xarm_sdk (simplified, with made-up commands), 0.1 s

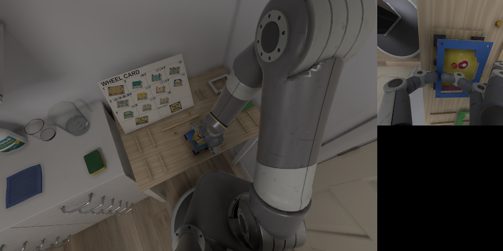R 338 200 59, 6 6 -100, 68 73 9, 5, tips 0 -16 158, 30 118 163, 0 12 160, -30 113 166. Base. Head 20 62. Camera 0 179 860, 44 16 -88, 35 -94 0
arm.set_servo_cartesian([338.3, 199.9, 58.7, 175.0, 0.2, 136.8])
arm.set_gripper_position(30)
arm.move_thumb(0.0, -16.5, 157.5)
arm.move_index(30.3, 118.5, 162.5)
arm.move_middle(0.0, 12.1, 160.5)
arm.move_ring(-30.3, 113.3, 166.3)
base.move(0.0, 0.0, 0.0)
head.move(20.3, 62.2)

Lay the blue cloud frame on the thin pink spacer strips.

arm.set_servo_cartesian([339.2, 200.3, 55.5, 175.5, -0.1, 137.3])
arm.set_gripper_position(0)
arm.move_thumb(0.0, -14.9, 156.8)
arm.move_index(30.3, 118.7, 162.5)
arm.move_middle(0.0, 9.4, 159.2)
arm.move_ring(-30.3, 113.2, 166.4)
base.move(-0.1, 0.0, 0.0)
